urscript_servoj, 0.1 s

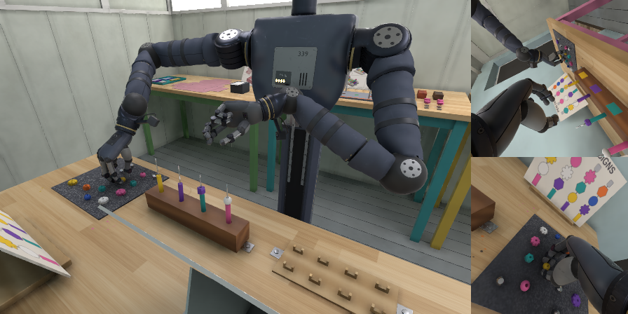R joints 62 84 -86 117 -137 46 -120, 472 -404 15, 0 -1 -100, 99 -13 0, 11, tips 15 31 125, 24 57 125, 6 57 125, -10 41 66, -21 39 60. L joints 42 18 -78 135 -12 -68 -26, 408 -97 169, 96 -11 -26, 12 99 0, 28, tips 15 -25 124, 24 -69 126, 6 -68 125, -10 -40 66, -21 -39 60. Torso joints 707. Base. Camera 885 204 407, -79 -41 -46, -45 89 -3
servoj([1.0845, 1.4739, -1.5024, 2.0337, -2.3992, 0.8084, -2.0909]) # right
rq_move(226) # right
set_thumb([0.015, 0.031, 0.125]) # right
set_index([0.024, 0.057, 0.125]) # right
set_middle([0.006, 0.057, 0.125]) # right
set_ring([-0.010, 0.041, 0.066]) # right
set_little([-0.021, 0.039, 0.060]) # right
servoj([0.7256, 0.3114, -1.3586, 2.3621, -0.2104, -1.1925, -0.4564]) # left
rq_move(180) # left
set_thumb([0.015, -0.025, 0.124]) # left
set_index([0.024, -0.069, 0.126]) # left
set_middle([0.006, -0.068, 0.125]) # left
set_ring([-0.010, -0.040, 0.066]) # left
set_little([-0.021, -0.039, 0.060]) # left
set_torso([0.707])
set_base([0.000, 0.000, 0.0000])

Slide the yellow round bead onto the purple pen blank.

servoj([1.0952, 1.4829, -1.4916, 2.0452, -2.3789, 0.8225, -2.1059]) # right
rq_move(255) # right
set_thumb([0.016, 0.043, 0.121]) # right
set_index([0.023, 0.054, 0.124]) # right
set_middle([0.006, 0.053, 0.123]) # right
set_ring([-0.010, 0.041, 0.063]) # right
set_little([-0.021, 0.039, 0.057]) # right
servoj([0.7256, 0.3118, -1.3587, 2.3630, -0.2106, -1.1929, -0.4565]) # left
set_base([0.000, 0.000, 0.0001])
